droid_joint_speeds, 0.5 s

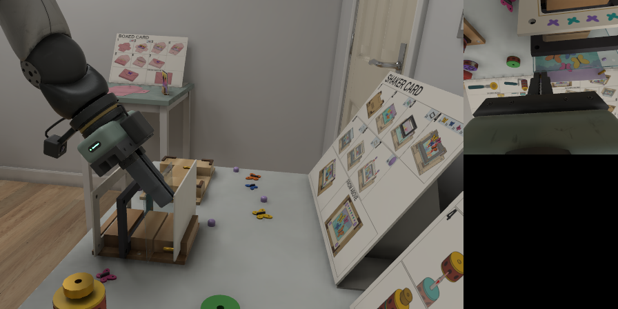R joints 31 18 -16 142 -111 24 152, 257 -366 114, -1 -64 -77, 100 0 -1, 4. Torso joints 468. Base. Camera -217 -504 342, 94 9 -32, 11 -99 5

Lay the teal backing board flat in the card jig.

[0.00, -0.30, -0.01, -0.27, 1.61, -0.02, -1.75, 1.00, 0.000, 0.000, 0.000, 0.000]
